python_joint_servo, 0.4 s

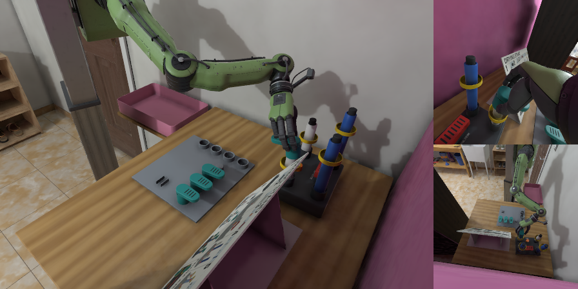R joints 14 59 68 -103 125, 335 -736 212, 4 -48 -88, -80 -54 26, 51, tips 15 14 125, 23 80 125, 6 80 125, -10 40 66. Torso joints 773. Base. Camera -148 -1140 662, 40 68 -61, 86 -51 0
arm.servo_j([0.246, 1.035, 1.187, -1.794, 2.175])
arm.gripper.move(0.051)
arm.move_thumb(0.015, 0.014, 0.125)
arm.move_index(0.023, 0.080, 0.125)
arm.move_middle(0.006, 0.080, 0.125)
arm.move_ring(-0.010, 0.040, 0.066)
torso.move(0.773)
base.move(0.000, 0.000, 0.000)

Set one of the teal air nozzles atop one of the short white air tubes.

arm.servo_j([0.247, 1.035, 1.187, -1.795, 2.174])
arm.gripper.move(0.036)
arm.move_thumb(0.015, 0.020, 0.125)
arm.move_index(0.023, 0.072, 0.125)
arm.move_middle(0.006, 0.071, 0.125)
